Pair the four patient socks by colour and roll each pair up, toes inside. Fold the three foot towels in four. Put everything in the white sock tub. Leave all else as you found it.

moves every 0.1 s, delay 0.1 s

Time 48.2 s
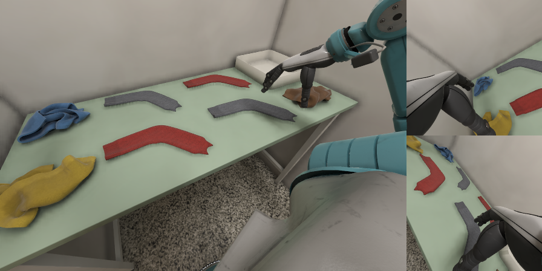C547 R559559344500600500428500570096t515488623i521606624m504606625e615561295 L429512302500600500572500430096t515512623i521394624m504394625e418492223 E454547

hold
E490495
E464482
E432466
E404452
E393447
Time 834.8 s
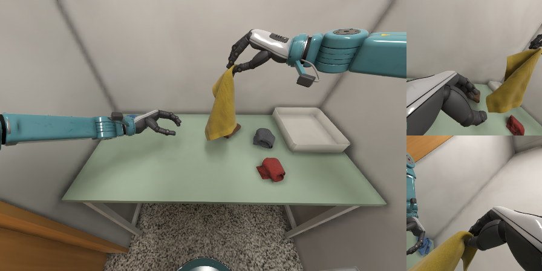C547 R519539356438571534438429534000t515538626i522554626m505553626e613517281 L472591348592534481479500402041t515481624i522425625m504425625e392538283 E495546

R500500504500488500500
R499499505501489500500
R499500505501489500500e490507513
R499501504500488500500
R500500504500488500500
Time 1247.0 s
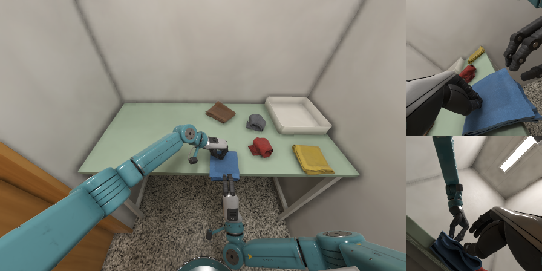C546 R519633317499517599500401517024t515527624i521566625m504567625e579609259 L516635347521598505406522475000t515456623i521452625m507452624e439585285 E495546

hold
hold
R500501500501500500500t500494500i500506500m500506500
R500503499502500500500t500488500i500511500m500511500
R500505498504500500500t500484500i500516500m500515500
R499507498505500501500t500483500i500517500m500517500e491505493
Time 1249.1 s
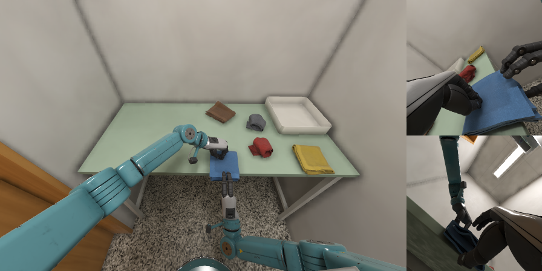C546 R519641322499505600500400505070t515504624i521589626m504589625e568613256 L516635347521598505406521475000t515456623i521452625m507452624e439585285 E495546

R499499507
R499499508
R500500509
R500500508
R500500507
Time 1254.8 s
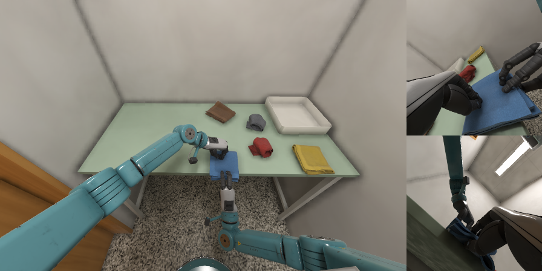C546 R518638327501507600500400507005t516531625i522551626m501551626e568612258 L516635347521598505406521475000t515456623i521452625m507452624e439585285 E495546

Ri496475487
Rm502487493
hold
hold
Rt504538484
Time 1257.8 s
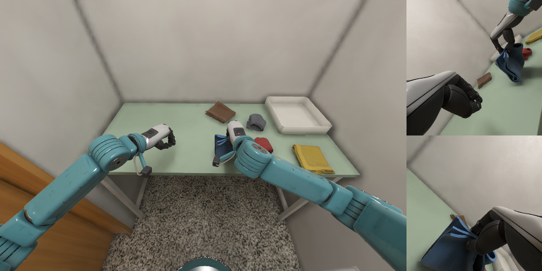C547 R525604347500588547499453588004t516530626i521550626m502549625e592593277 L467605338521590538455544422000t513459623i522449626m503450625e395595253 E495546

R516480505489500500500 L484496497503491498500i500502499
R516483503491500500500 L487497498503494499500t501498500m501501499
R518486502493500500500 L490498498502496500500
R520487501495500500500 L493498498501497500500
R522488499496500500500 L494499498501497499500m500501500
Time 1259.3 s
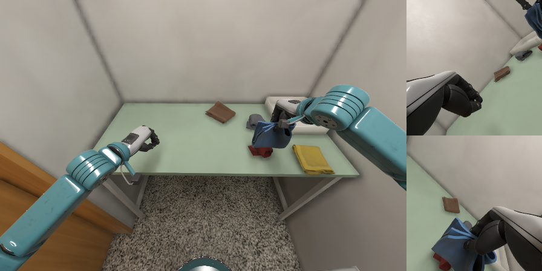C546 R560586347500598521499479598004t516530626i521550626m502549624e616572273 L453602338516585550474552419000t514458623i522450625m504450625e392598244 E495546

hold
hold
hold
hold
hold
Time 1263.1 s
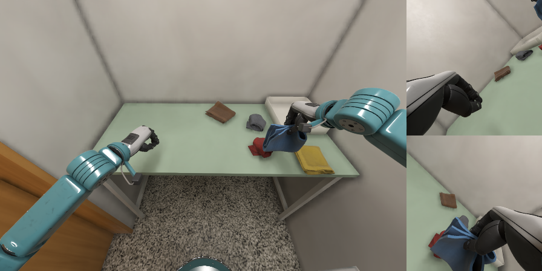C546 R572586343500598520500480598004t516530626i521550626m502549624e623566264 L453602338516585550474552419000t514458623i521450625m504450625e393598244 E495546

R534500488498501500500
R532500488498501500500e516419469
R531500488498501500500e505405474
R533499487498501500500e494419478
R536499486498502500500
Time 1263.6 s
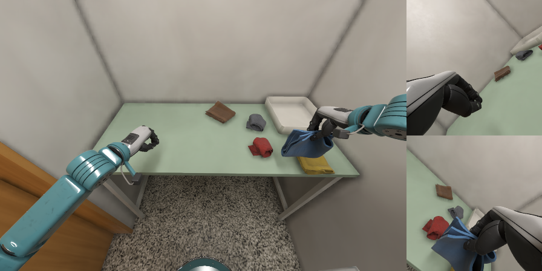C546 R588587336501599516501484599004t516530626i521550626m502549624e632532248 L452602338515585550474552419000t514458623i521450625m504450625e392598244 E495546

R537500486
R534500488499501500500
R530500489498501500500
R523500491
R517500494
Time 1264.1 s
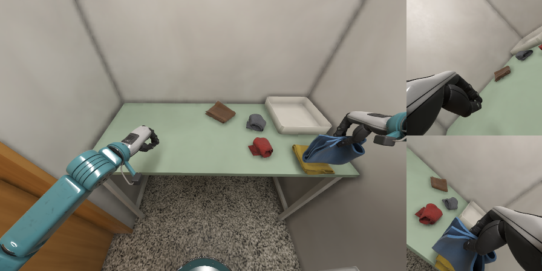C546 R606587330501599514504486599004t516530626i521550626m502549624e627511238 L453602338515585550474552419000t514458623i521450625m504450625e393598244 E495546

R509500497
R503500499499501500500
hold
hold
hold
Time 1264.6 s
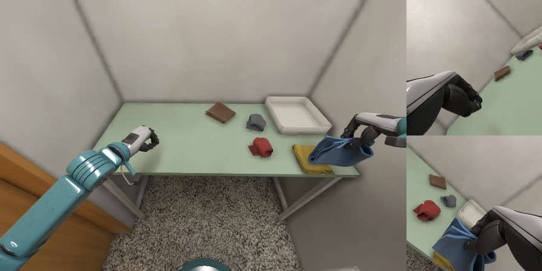C546 R609587329501599513504487599004t516530626i521550626m502549624e626508237 L453602338515585550474552419000t514458623i521450625m504450625e393598244 E495546

hold
hold
hold
hold
hold
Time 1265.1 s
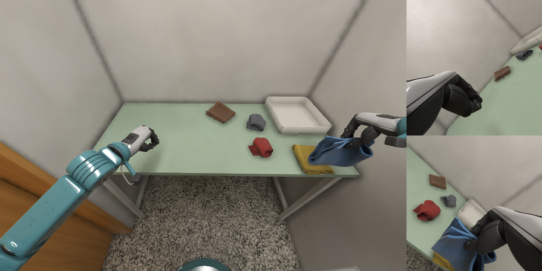C546 R609587329501599513504487599004t516530626i521550626m502549624e626508237 L453602338515585550474552419000t514458623i521450625m504450625e393598244 E495546

hold
hold
hold
hold
hold
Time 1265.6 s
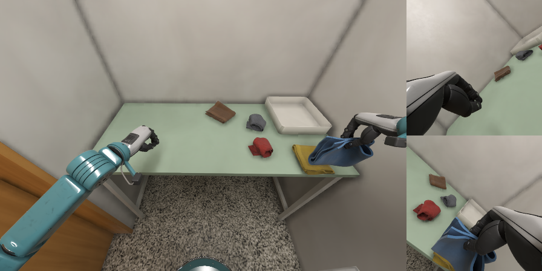C546 R609587329501599513504487599004t516530626i521550626m502549624e626508237 L453602338515585550474552419000t514458623i521450625m504450625e393598244 E495546

hold
hold
hold
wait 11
Li500501499 B505498503
B514493508
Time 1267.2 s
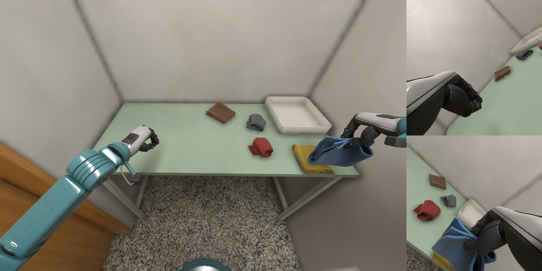C546 R609587329501599513504487599004t516530626i521550626m502549624e626508237 L453602338515585550474552419000t514458623i521450625m504450625e393598244 E495546

R500502501500500500500 B524487515
Li500502500 B534481521
R501501501 B543477526
B550474530
B554472533
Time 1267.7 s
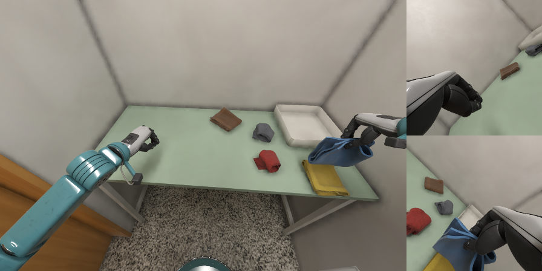C546 R613586334501599514503486599004t516530626i521550626m503549624e630508238 L456601342515585550475553419000t514458623i522449626m504450625e396598245 E495546

B556471534
B556471534
L500500500 B554472533
B549475530
B542478526
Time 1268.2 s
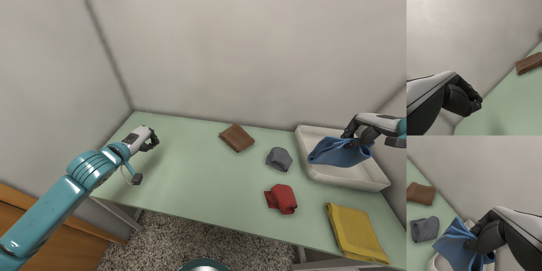C546 R614587332501599514504486599004t517530626i521550626m503548624e630508235 L458602341515585550475552419000t514458623i522450626m504450625e397598244 E495546

B534482521
B525487515
B514493509
hold
Li499502499
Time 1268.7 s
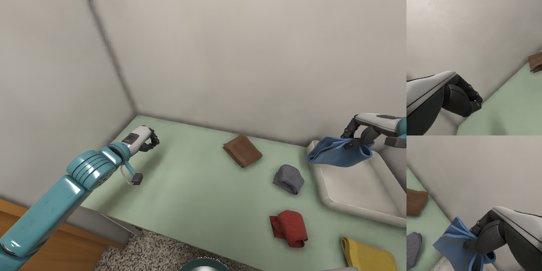C546 R614586326501599513505487599004t517530626i521550626m503548624e630507233 L458601336516585550474552419000t514458623i522450626m504450625e397598241 E495546

Lt501498500
hold
hold
hold
hold
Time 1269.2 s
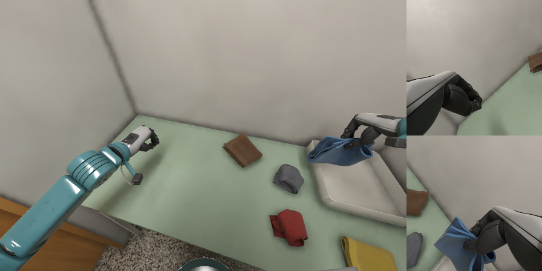C546 R609589324501599514505486599004t517530626i521550626m503548624e624510232 L452604336516585550474552419000t514458624i521449625m504450625e391600242 E495546

hold
hold
hold
hold
hold
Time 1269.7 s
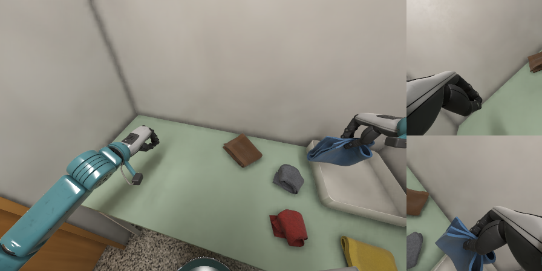C546 R609589324501599514505486599004t517530626i521550626m503548624e624510232 L452604336516585550474552419000t514458624i521449626m504450625e391600242 E495546

hold
hold
hold
hold
hold
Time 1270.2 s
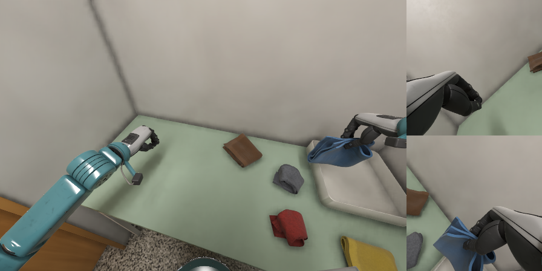C546 R609589324501599514505486599004t517530626i521550626m503548624e624510232 L452604336516585550474552419000t514458624i521449626m504450625e391600242 E495546

hold
hold
hold
E494500
E472499
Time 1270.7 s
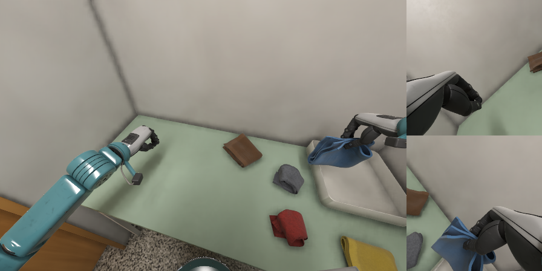C546 R609589324501599514505486599004t517530626i521550626m503548624e624510232 L452604336516585550474552419000t514458624i521449626m504450625e391600242 E495546

E440497
E407496
E384495
E375495
E383495
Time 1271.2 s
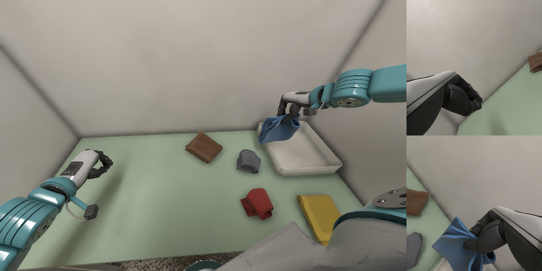C546 R575586358496599513470486594004t517530626i521550626m503548624e622507277 L425601313497585552504552415000t514458624i521449626m504450625e401597203 E471545

E406496
E441497
hold
hold
hold
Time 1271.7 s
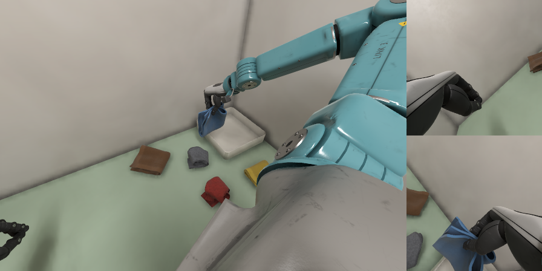C544 R506585378491599510432486572004t517530626i521550626m503548624e583507325 L389601273475585546540552425000t514458624i521449626m504450625e415597164 E448544

hold
hold
hold
hold
hold
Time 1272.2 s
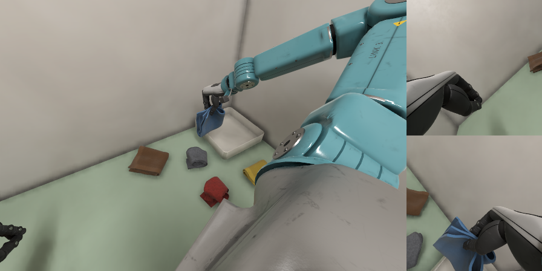C544 R504586378491599510432486572004t517530626i521550626m503548624e582507326 L389601271474585546541552425000t514458624i521449626m504450625e416597163 E448544

Re503504500
Re509514500
Re513522501
Re513524501
Re511524501 Lt501499499i500502499
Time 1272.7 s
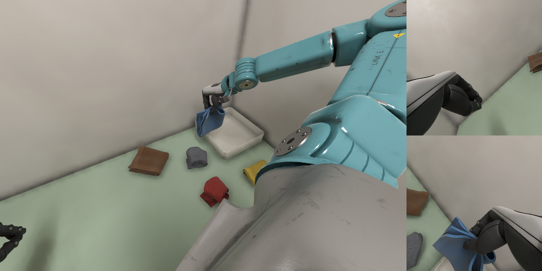C544 R504585378491599510432486572004t517530626i521550626m503548624e585512326 L389600271474585546541552425000t514458624i521449626m504450625e416597163 E448544

Re510524500
Re508522500
Re507521500
Re506520500
Re503518501
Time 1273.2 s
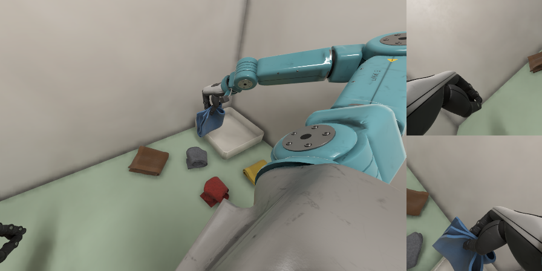C544 R504585378491599510431486572004t517530626i521550626m503548624e590524326 L389601271475585546541552425000t514459623i522450625m504450625e416597163 E448544

Re502517501 Lt501498500
Re503517500
Re502515500
Re502515500
Re500516501
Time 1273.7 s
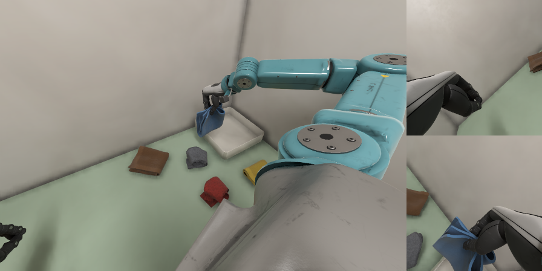C544 R504585378491599510432486572004t517530626i521550626m503548624e592533326 L389600271475585546541552425000t514458623i522449625m504450625e416597163 E448544

R500500500e501514500
Re501515500
Re501515500
R500500500e500515500
Re499515500 Le499503501
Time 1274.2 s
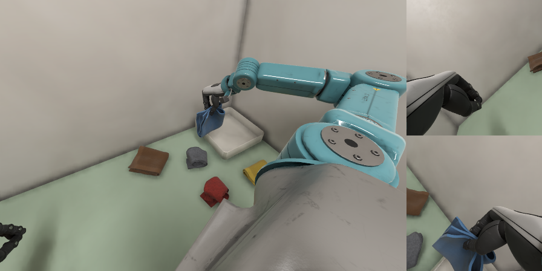C544 R504585378491599510431486571004t517530626i521550626m503548624e592541326 L389601271474585546541552425000t514458623i522449625m504450625e416597163 E448544

Re499516500 Le501501501
Re499515499
Re497516500
Re497516500
Re496518500
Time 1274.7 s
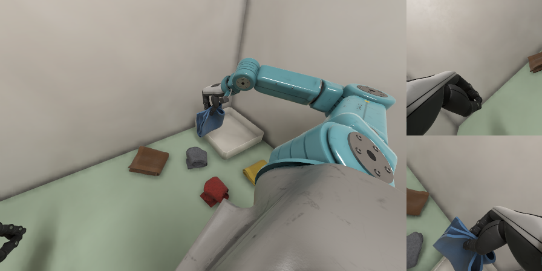C544 R504586378491599510431486572004t517530626i521550626m503548624e592549326 L389601271474585546541552425000t514458623i522449625m504450625e416597163 E448544

Re496521499
Re495521499
Re494521499
Re492523499
R499500500e492522499
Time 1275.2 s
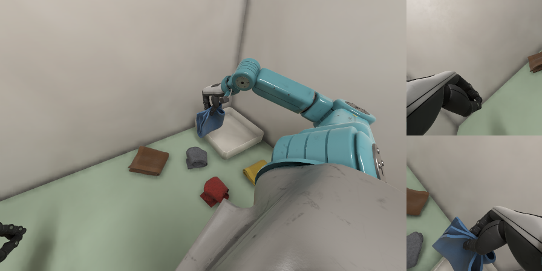C544 R504586378491599510432486572004t517530626i521550626m503548624e589560326 L389601271474585546541552425000t514458623i522449625m504450625e416597163 E448544

Re494513500
hold
Lt502498500i499503499
hold
hold
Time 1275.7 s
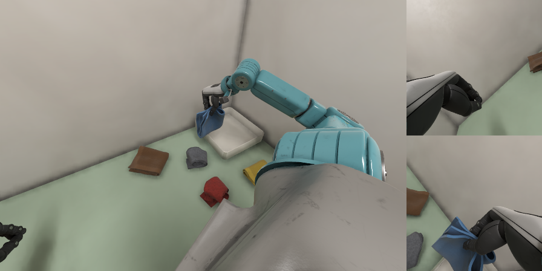C544 R504586378491599510432486572004t517530626i521550626m503548624e587566325 L389601271474585546541552425000t514458624i521449625m504450625e416597163 E448544

Lt501498499i500503499
hold
hold
hold
hold
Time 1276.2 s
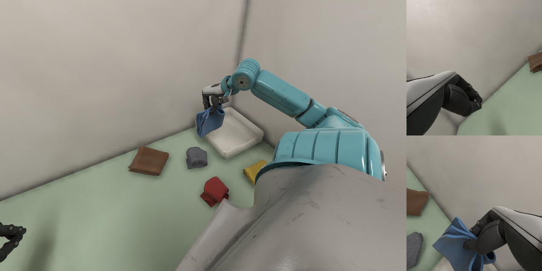C544 R504586378491599510432486572004t517530626i521550626m503548624e587566325 L389601271474585546541552425000t514458623i522450625m504450625e416597163 E448544

R502500503
R504500507500501501500e503496499
R506500512501502501500e505492499
R508500516501502501500e506491499
R510501519502502502500e506491498
